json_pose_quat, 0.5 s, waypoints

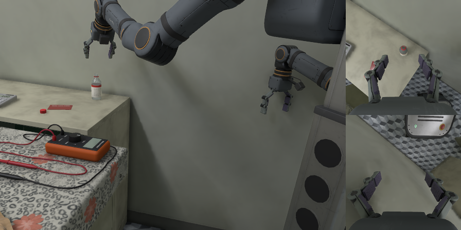R 322 -216 763, 0 0 -100, 0 100 0, 106. L 699 387 923, 62 -1 -79, -2 -100 0, 78. Camera -417 628 1102, 83 -44 -35, -44 -89 8
{"right": {"position": [0.322, -0.216, 0.763], "rotation": [0.001, 0.000, -1.000, 0.001], "gripper": 0.106}, "left": {"position": [0.699, 0.387, 0.923], "rotation": [0.003, 0.945, -0.012, 0.325], "gripper": 0.078}}

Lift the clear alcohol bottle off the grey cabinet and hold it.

{"right": {"position": [0.323, -0.216, 0.708]}, "left": {"position": [0.699, 0.387, 0.869]}}
